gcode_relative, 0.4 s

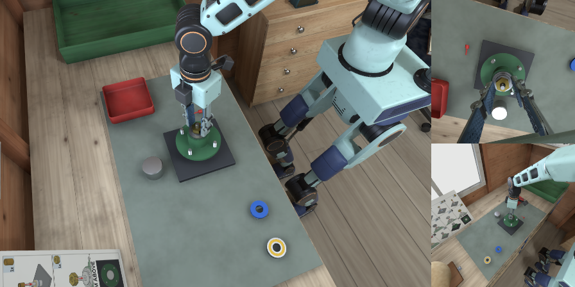R 526 11 146, 0 0 -100, -50 87 0, 38. Base. Camera 651 424 748, -21 -48 -85, -93 35 3

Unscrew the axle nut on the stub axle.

G91 G1 X0.6 Y0.1 Z-0.3 A0.1 B-0.1 C0.2 S18.3
